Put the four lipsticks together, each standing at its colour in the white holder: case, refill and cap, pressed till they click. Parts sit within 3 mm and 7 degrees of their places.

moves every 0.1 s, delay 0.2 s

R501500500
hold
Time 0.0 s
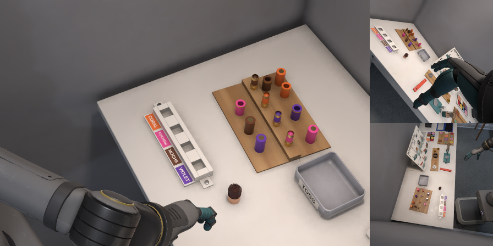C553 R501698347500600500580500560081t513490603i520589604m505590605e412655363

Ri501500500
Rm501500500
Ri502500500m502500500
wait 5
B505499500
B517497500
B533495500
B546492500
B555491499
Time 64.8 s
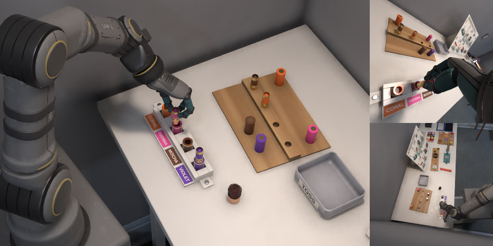C553 R500754450500600498593499463006t512529604i520544605m506551606e450659403

R502505501t500507498i499500500m499493497
R501506500
R501508500
R501509500
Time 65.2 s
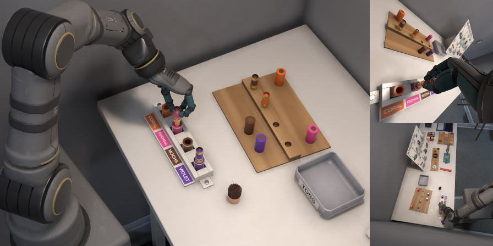C553 R501756451500599487593495463007t512529604i520544605m505551605e451661408

R501509500
R501508499
hold
hold
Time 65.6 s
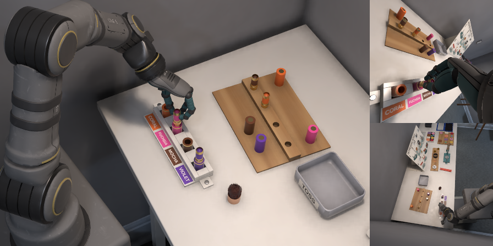C553 R501758451500599487593495463007t512529604i519544605m505551605e452662409

hold
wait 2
Rt500505499m500495498
R501499500t500502500m500498500
Rt500499500i500501500m500501500
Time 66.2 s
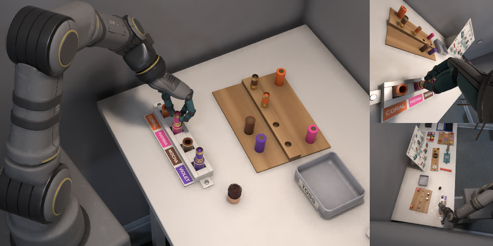C553 R501759451500599487593495463007t512529604i519544605m505551605e452662410

Rt500499500i500502500m500501500
R500495500t500498499i500503500m500502499
R500490500t500498500i500503500m500502500
R500483500t500494500i500508500m500506500
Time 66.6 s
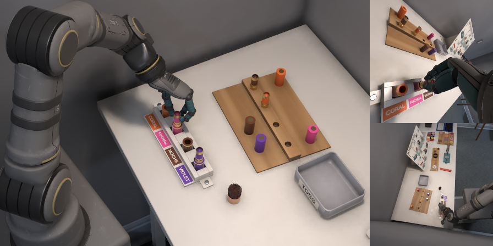C553 R501759451500599487593495463010t512527605i519545605m505553606e452662409

R501479499t500503500i501501500m500497500
R501480498502499500500t500506500i501496500m500494500
R501484497505499500500t501506500i501496500m500494500
R500490496507499500500t500505500i500495500m500494500
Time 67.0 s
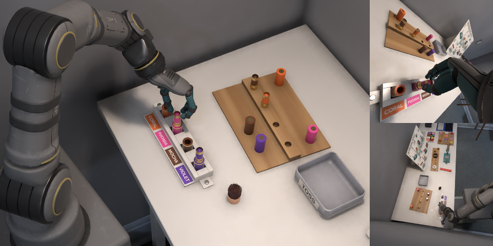C553 R501754451500599487593495463015t512525605i520550605m505555606e451661406

R500494496508500500500t500505500i500495500m500494500
R500498496508500501500t500505500m500494500
R500501497508500501500t500505500m500494500
R500504497t500502499i499498499m500498499
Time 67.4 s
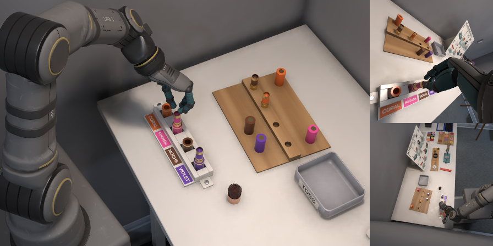C553 R500751450501600495593498463000t513533605i521543606m505546606e449659401

R501506498t501506498i499496499m500496498
R501508499t501511496i498495498m500495497
R501509499t501505499i499498499m500498499
R501511500
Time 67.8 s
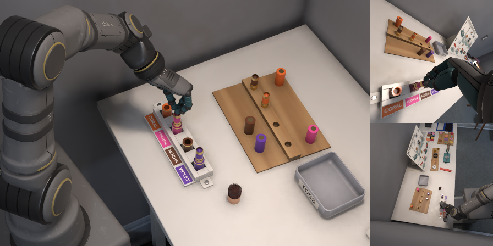C553 R500752450500600500593500463000t513535604i520541605m505543605e449658400

R500511500
R500511500
R501512499t501507498i499496499m499496499
R501513499t501510496i498494498m499495498
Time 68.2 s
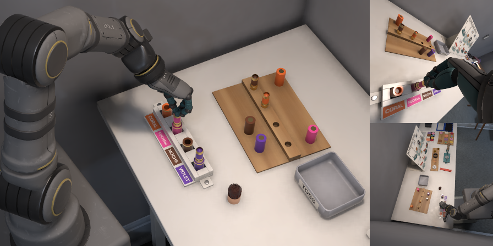C553 R500754450500600500593500463000t512536604i520542605m505543605e449658401

R501514499
hold
hold
hold
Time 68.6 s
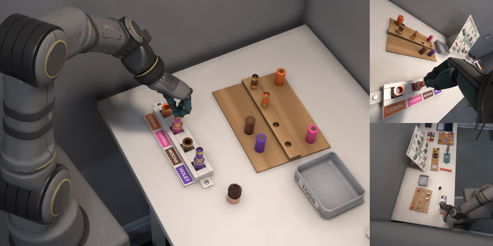C553 R500755450500600501593500463000t512537604i519541605m505541604e450659402

R501506498
R502498499i499495498
R504491500t502503498i500500499m500501499
R509484504t501492501i501510501m501510501
R522482514t501485501i501515501m501516501
R537486525t500484501i500515500
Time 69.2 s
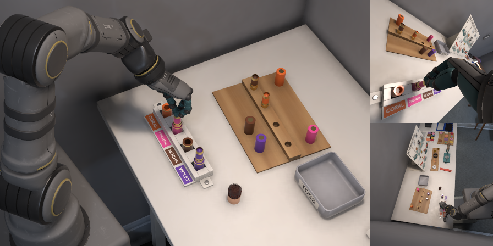C553 R501754450500600500593500463000t512537603i520542605m505543604e449659401

R550493534
R558499539t500495500
R562503542500495499500
R563505543501491499500e536529534
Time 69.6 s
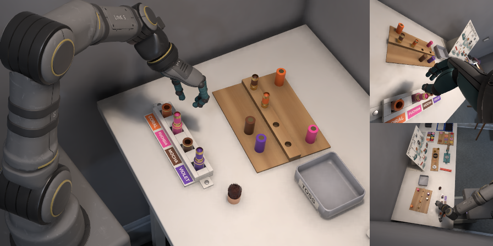C553 R513750459499600499593500463024t513521604i520558605m506557606e454662408

R563507543501485499500
R560508541501481500500
R554510536501481500500
R546511530501483499500
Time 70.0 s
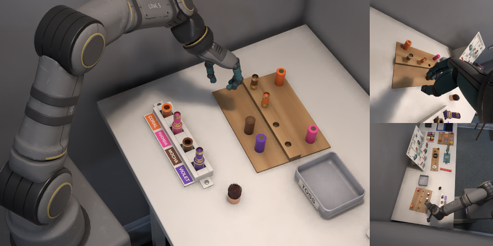C553 R529751470500600499596500471025t513521604i520558605m506558606e465671418

R534513522501488499500
R523514515501492499500
hold
hold
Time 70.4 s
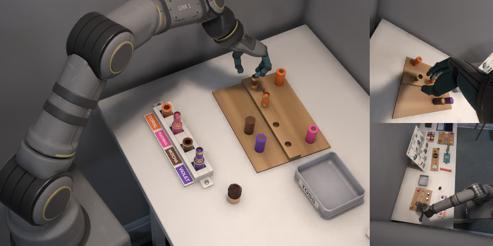C553 R543755480500600499599500488025t513521604i520558605m506558606e472679422

hold
hold
hold
R500508499
